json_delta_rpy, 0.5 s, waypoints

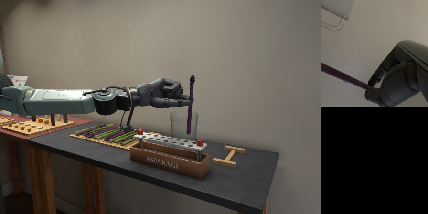R 112 -625 235, -37 -92 -11, 86 -39 33, 0, tips 19 40 149, 22 65 151, 8 54 78, -13 51 69. Base. Camera -639 -500 354, 98 -5 -18, -5 -100 0

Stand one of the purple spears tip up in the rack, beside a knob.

{"arm": {"position": {"x": -17.1, "y": -10.4, "z": -8.5}, "rotation": {"roll": -1.4, "pitch": 12.3, "yaw": 5.0}, "thumb": {"thumb_x": 0.8, "thumb_y": 5.1, "thumb_z": -1.5}, "index": {"index_x": 0.8, "index_y": -5.8, "index_z": -1.8}, "middle": {"middle_x": 0.0, "middle_y": -0.8, "middle_z": 0.6}, "ring": {"ring_x": 0.0, "ring_y": 0.0, "ring_z": -0.1}}}
